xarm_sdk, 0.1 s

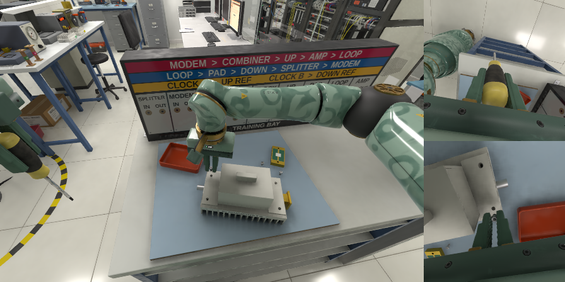R 458 -45 99, 0 0 -100, 29 96 0, 9. L 394 291 265, 0 0 -100, 100 4 0, 29. Base. Head -7 44. Camera 161 -10 492, 71 -9 -70, -12 -99 0
right.set_servo_cartesian([458.5, -44.7, 98.9, 179.8, -0.3, 163.4])
right.set_gripper_position(73)
left.set_servo_cartesian([393.6, 290.8, 264.5, -179.7, 0.1, 92.1])
left.set_gripper_position(222)
base.move(0.0, 0.0, 0.0)
head.move(-7.1, 44.1)

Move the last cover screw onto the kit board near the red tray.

right.set_servo_cartesian([475.7, -48.6, 111.4, 180.4, -0.7, 155.9])
right.set_gripper_position(3)
left.set_servo_cartesian([393.9, 290.5, 264.8, -179.7, 0.1, 92.1])
left.set_gripper_position(0)
base.move(0.0, -0.2, 0.0)
